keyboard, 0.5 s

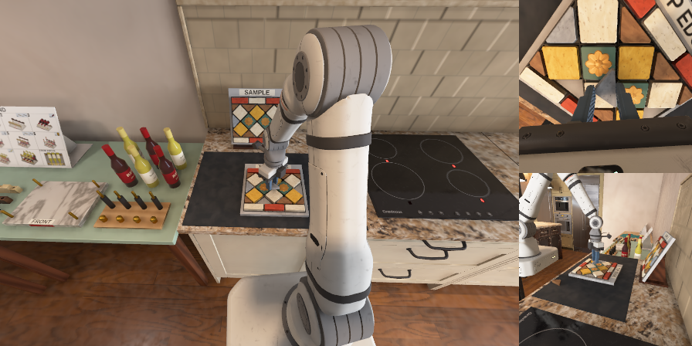R 48 624 496, -1 100 0, 66 1 75, 28. Base. Camera 1603, 0 75 66, 100 0 0

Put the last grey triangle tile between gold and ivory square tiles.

> d79 f1 w8 e36 x28
